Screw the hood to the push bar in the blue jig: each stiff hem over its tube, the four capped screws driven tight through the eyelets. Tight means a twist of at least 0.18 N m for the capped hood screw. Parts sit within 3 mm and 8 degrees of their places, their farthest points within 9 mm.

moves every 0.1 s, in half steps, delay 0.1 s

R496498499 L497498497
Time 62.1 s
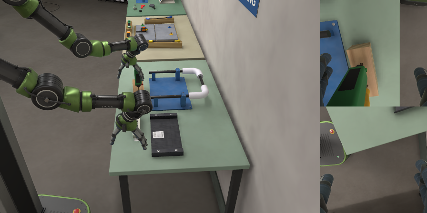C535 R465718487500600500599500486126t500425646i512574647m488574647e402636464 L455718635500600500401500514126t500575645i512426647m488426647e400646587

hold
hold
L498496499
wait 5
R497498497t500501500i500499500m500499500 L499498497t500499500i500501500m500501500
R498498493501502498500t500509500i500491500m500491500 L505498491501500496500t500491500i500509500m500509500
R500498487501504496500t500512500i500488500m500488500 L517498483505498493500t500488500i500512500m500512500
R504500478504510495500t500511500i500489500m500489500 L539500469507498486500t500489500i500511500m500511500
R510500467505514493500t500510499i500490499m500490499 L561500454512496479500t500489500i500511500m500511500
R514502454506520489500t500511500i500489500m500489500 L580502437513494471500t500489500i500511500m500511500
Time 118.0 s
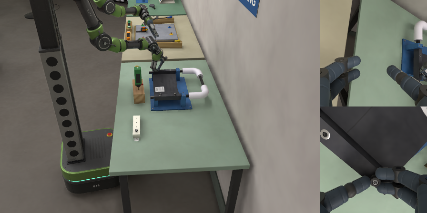C535 R495743703501600501440502420007t500487629i512511630m488511630e415662641 L492713790548579461506453412041t500530645i512471646m488471646e405651769

hold
Rt500499500i500501500m500501500
Rt500497500i500503500m500502500
Rt500496500i500504500m500504499
Rt500495500i500505500m500505500
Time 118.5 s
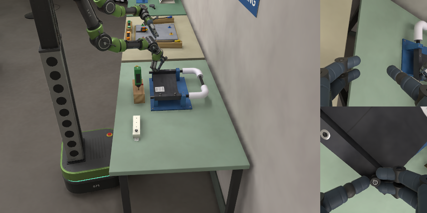C535 R495743703501600501440502420011t500485629i512513630m488513631e415662641 L492713790548579461506453412041t500530645i512471646m488471646e405651769

Rt500496500i500505500m500505500
hold
hold
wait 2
R498488499
R499476496
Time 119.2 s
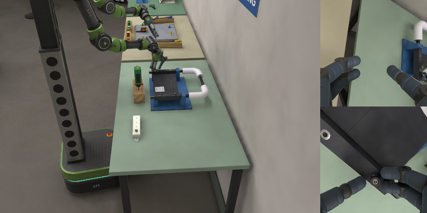C535 R495743703501600501440502420021t500481629i512518630m488518631e415662641 L492713790548579461506453412041t500530645i512471646m488471646e405651769

R499456485
R500444464
R502452429500504500500
R504468395500506500500
R505484372500508500500
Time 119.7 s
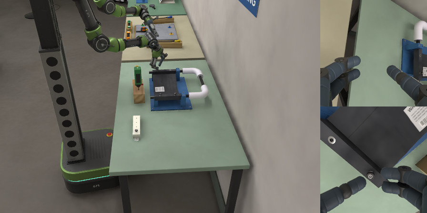C535 R495734696501600502439502421021t500481629i512518630m488518631e410664636 L492713790548578461506453412041t500530645i512471646m488471646e405651769

R506488364500510500500
R507490362500510500500
R505490362498510499500
R504490363498508499500
R502492363498508499500
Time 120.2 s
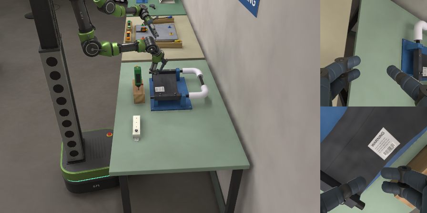C535 R497732668501600502434502425021t500481629i512518630m488518631e401666629 L492713790548579461506453412041t500530645i512471646m488471646e405651769

R500492364498508499500
R494494362500510500500
R490496363500510500500
R483498362500510500500
R481500364498508499500
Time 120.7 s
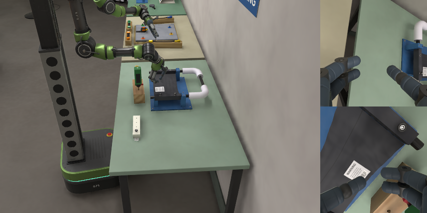C535 R496731642501600502430503429021t500481629i512518630m488518631e397666627 L492713790548579461506453412041t500530645i512471646m488471646e405651769

R476502366497508501500
R469504366497508501500
R465504366497510501500
R460506369498510499500
R457508370498510499500
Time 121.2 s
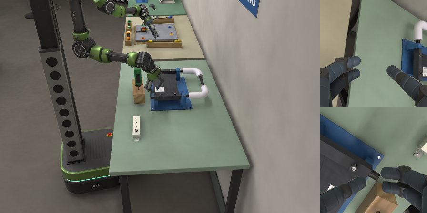C535 R491731613501600502425502434021t500481629i512518630m488518631e395666627 L492713790548579461506453412041t500530645i512471646m488471646e405651770

R452510372500508500500
R448512373499508502500
R445512374499508502500
R445512374497510501500
R447514375497510501500
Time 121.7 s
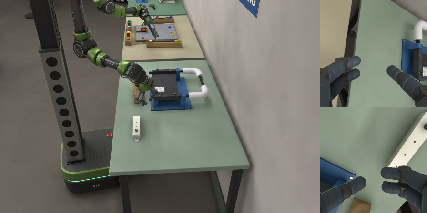C535 R480733586502600502421503439021t500481629i512518630m488518631e397666625 L492713790548579461506453412041t500530645i512471646m488471646e405651770

R448518377497510501500
R452532390
R459550407500506500500
R470568434
R481574459
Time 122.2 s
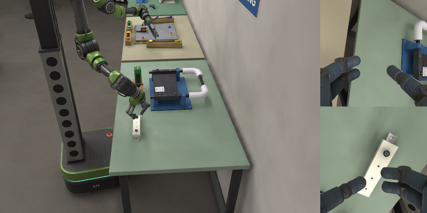C535 R470739562502600501417502444021t500481629i512518630m488518631e402665617 L492713790548579461506453412041t500530645i512471646m488471646e405651770

R488564479497502501500
R494548492
R496526499
hold
hold
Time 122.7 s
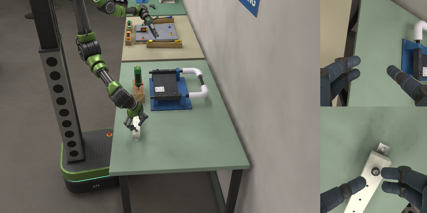C535 R467752556501600501416502445021t500481629i512518630m488518631e405664611 L492713790548579461506453412041t500530645i512471646m488471646e405651770

hold
hold
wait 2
R501508498
R501516498
R501526498
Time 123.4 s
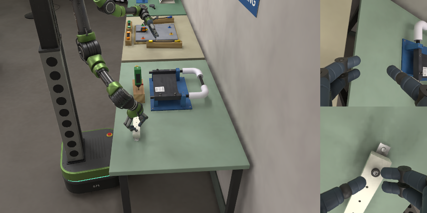C535 R467753556501600501416501445021t500481629i512518630m488518631e405664611 L492713790548579461506453412041t500530645i512471646m488471646e405651770

R499528497
R498526499
R498520499
R498512499
hold
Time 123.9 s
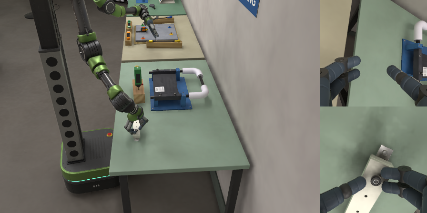C535 R468758556501600501416501445021t500481629i512518630m488518631e407663608 L492713790548579461506453412041t500530645i512471646m488471646e405651770

hold
hold
Rt500499501
hold
R497500501
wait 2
Rt500505500i500495500m500495500
hold
Rm500495500
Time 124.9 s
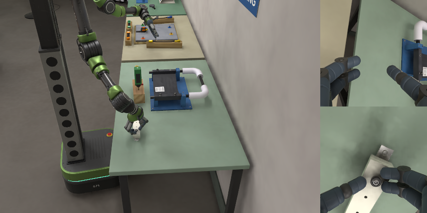C535 R467758556501600501416502445017t500483629i512516630m488516631e407663608 L492713790548579461506453412041t500530645i512471646m488471646e405651770

Rt500505500i500495500m500495500
Rt500501500i500499500m500499500
Rt500502499i500499499m500498499
Rt500502499i500499499m500498499
hold
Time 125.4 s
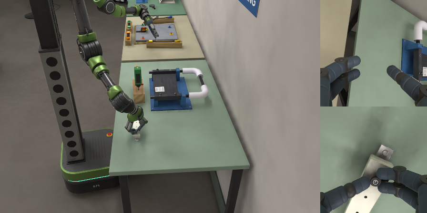C535 R467758556501600501416502445009t500487629i512512630m488512631e407663608 L492713790548579461506453412041t500530645i512471646m488471646e405651770

R500502500t500501500
R500504500
hold
R498504499
R498500499i500498500
